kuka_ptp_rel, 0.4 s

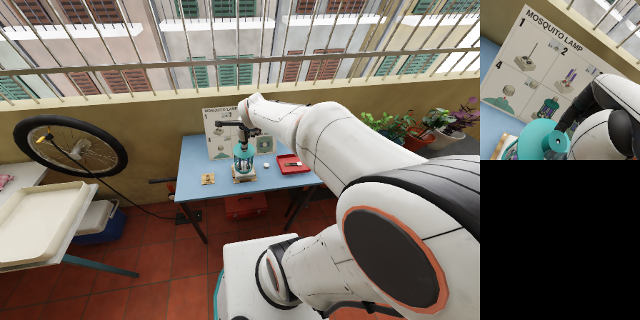R joints -6 -11 125 -26 36 17, 555 43 1100, 0 0 -100, 99 -14 0, 14, tips 22 42 176, 22 92 178, 9 64 89, -15 61 80, -31 59 72. Torso joints 551. Base. Head -9 49. Camera 18 145 1615, 65 -10 -75, -15 -99 0

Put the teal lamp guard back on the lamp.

PTP_REL {A1 -0.15, A2 0.83, A3 1.33, A4 -0.96, A5 -2.61, A6 2.53}
GRIP(0.5)
